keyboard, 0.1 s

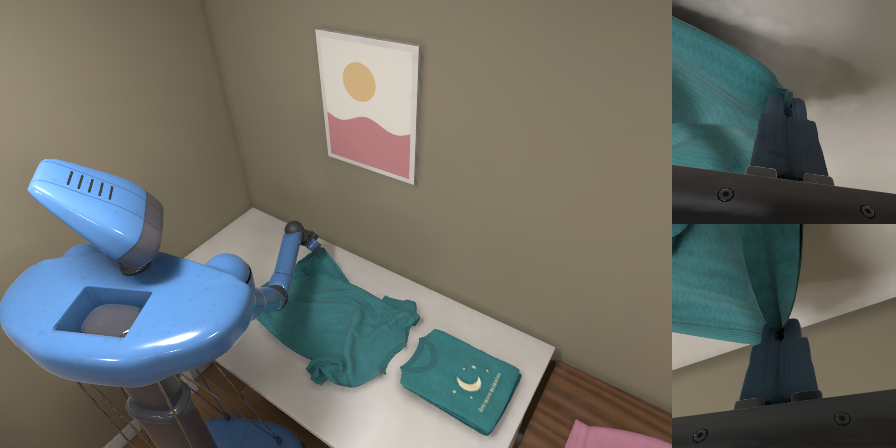R -187 1387 1499, 35 87 36, -65 -6 75, 4. L -472 1377 1219, 25 93 26, -79 4 61, 4. Base. Camera 2286, -5 64 77, 100 8 0

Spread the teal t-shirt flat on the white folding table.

R> a6 r14 w4 i1 q2 x4 L> a2 r13 s5 i1 l2 x4
